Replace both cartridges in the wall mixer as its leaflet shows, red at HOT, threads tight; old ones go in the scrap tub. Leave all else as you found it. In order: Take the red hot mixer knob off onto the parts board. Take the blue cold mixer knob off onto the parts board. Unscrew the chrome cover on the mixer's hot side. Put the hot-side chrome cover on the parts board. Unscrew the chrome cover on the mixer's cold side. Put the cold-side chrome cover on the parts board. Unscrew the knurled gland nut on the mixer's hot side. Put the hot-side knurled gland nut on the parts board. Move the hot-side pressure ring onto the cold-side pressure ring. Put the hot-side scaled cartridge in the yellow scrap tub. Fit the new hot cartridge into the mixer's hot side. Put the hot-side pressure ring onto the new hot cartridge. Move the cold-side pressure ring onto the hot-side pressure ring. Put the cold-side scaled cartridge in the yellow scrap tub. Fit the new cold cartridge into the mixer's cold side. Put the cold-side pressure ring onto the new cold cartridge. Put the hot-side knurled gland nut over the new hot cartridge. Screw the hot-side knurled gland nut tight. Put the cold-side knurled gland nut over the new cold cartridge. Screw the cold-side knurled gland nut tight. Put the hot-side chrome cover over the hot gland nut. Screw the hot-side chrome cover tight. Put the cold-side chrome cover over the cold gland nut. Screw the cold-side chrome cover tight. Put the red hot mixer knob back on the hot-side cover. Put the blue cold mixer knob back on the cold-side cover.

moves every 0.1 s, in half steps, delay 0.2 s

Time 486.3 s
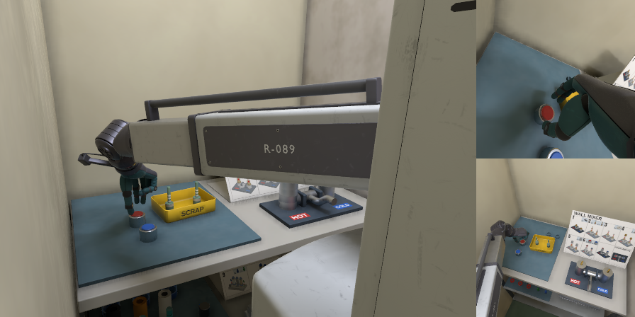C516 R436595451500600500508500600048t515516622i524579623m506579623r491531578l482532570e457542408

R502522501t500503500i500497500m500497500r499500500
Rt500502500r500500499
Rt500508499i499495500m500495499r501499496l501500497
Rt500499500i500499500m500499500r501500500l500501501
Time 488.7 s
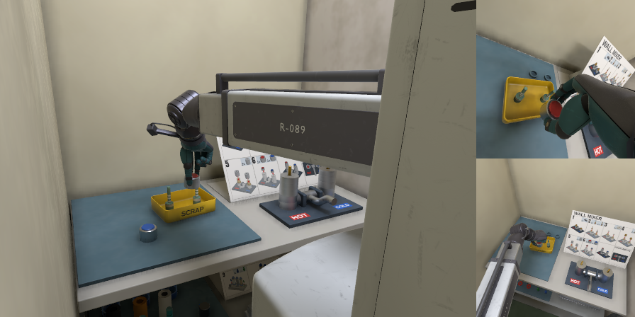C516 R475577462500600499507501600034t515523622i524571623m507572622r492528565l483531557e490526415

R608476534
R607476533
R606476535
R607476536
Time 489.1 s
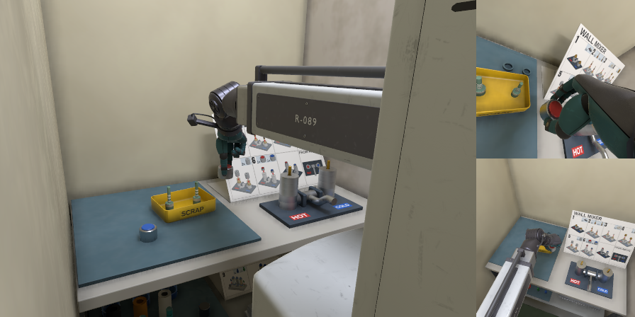C516 R500571470500600500507500600034t515523622i523571623m507572622r492528564l483531556e514520420

R608476534
R608476534
R604480534
R599484533
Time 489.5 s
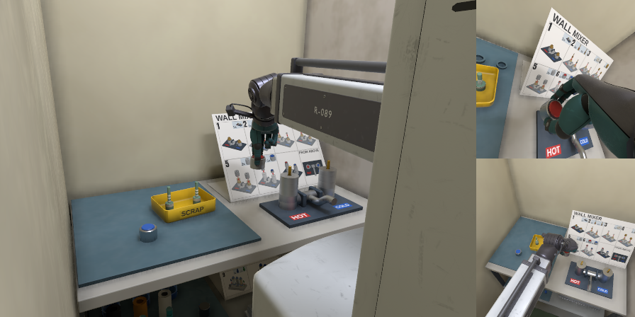C516 R523566477500600500507500600034t515523622i523571623m507572622r492528564l483531556e532516425

R584492528
R558506520
R531512510
R511508505
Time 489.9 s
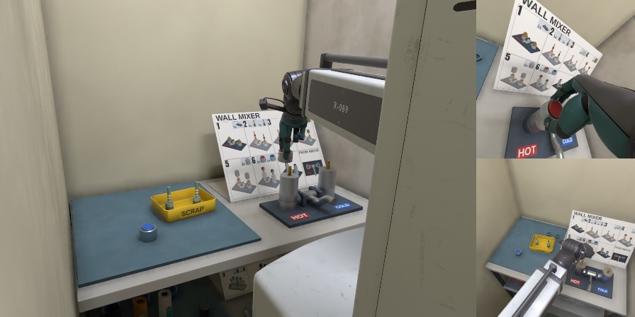C516 R540564482500600500507500600034t515523622i523571623m507572622r492528564l483531556e546515429

hold
R499500502
hold
R502506501
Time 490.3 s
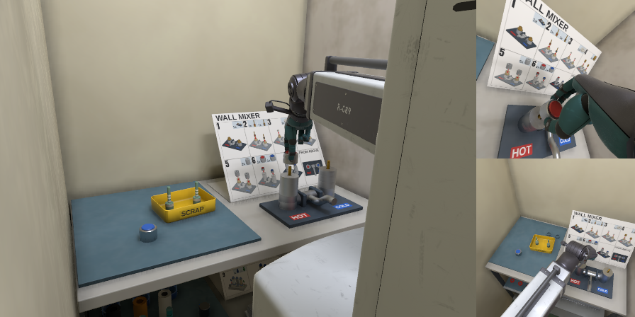C516 R542565482500600500507500600034t515523622i523571623m507572622r492528564l483531556e547516430

R502516501
R502526501
R502530501
R502528501
R500522500
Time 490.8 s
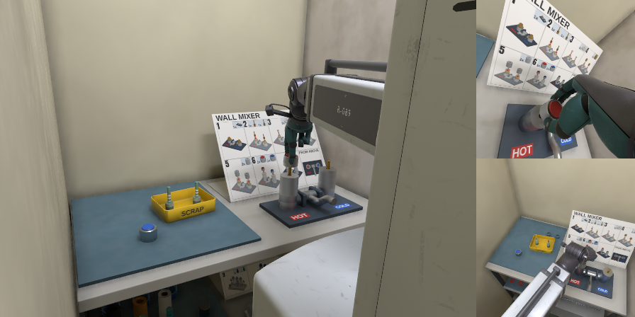C516 R542568482500600500507500600034t515523622i523571623m507572622r492528564l483531556e547518430

R499516502
R499512502
R501510503
hold
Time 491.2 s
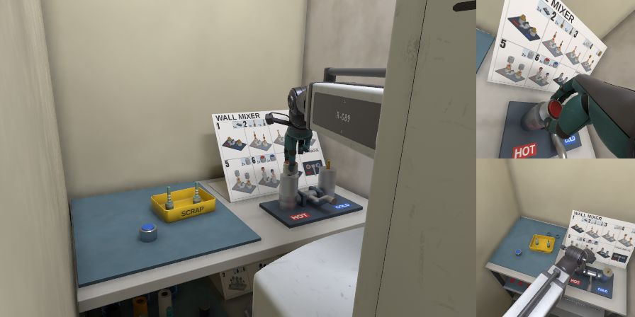C516 R542573482500600500507500600034t515523622i523571623m507572622r492528564l483531556e547523430

hold
Rt501510497i500495499m500496499r500500499
Rt500503499i500498500m500499500l500500501
R501500503t500499500i500501500m500501500r500500499l499500500
Rr499500500l501500500
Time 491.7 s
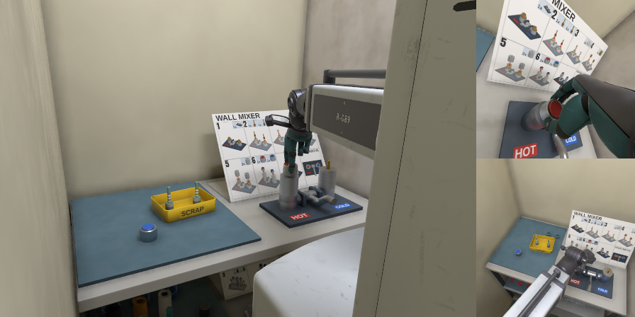C516 R542574482500600500507500600034t515523622i524571623m507572622r492528564l483531556e547523430

Rt500499500i500501500m500501500r499500500l501500500
R500498500i500501500m500501500r499500500l501500500
R500482500t500497500i500503500m500503500r500500499
R499464502t500495500i500505500m500505500r500500503l500500502
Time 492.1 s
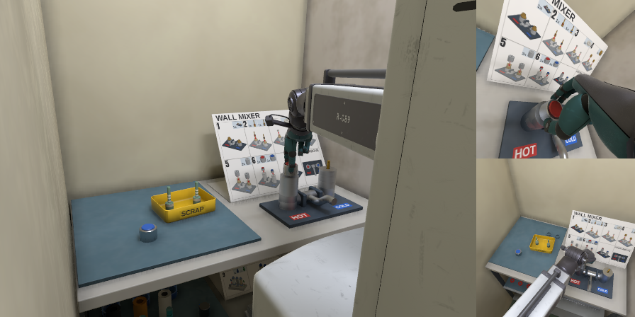C516 R542574482500600500507500600038t515521622i524573623m507574622r492528565l483531556e547523430

R493452500i500505500r500501506l500500509
R479452496i500504500l500500507
R453466485r500502509l500501509
R428488476l500501505
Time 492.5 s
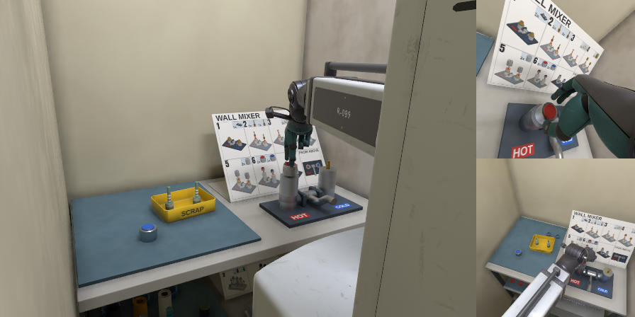C516 R542568482500600500507500600046t515517622i524577623m507578622r492528567l483531558e547518429

R408508469m500501500r500502504l500501505
R400520464r500501502
R398526463r500501502l500501503
R399528461
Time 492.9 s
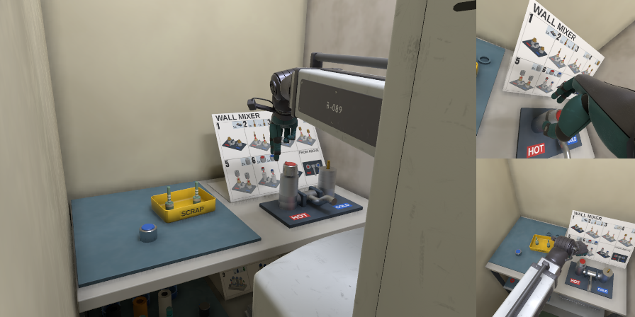C516 R528564477501600500508500600049t515515622i524579623m507579622r492530576l482532567e536515425

R403530456l500501502
R405528453l500500502
R407528449
R409528446
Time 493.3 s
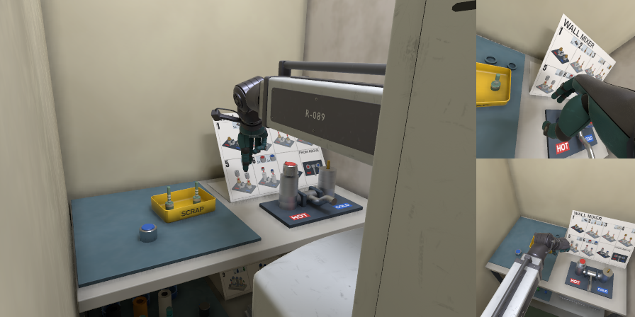C516 R507569469501600500508500600049t515515622i524579623m507580622r492531578l482532569e518520418

R410526444
R410528444
R409528446
R409528446
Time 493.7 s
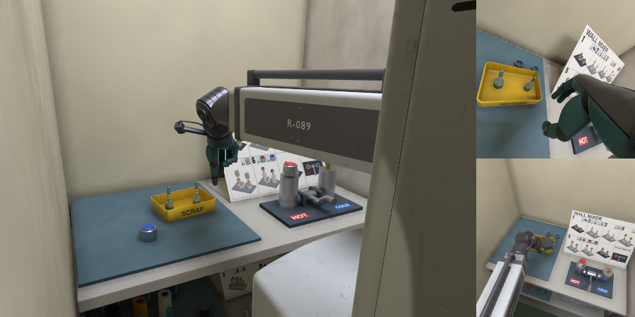C516 R484576456501600501508499600049t515515622i524579623m507580622r492532579l482532571e499525407

R410528444
R412526445
R415526447
R420524451
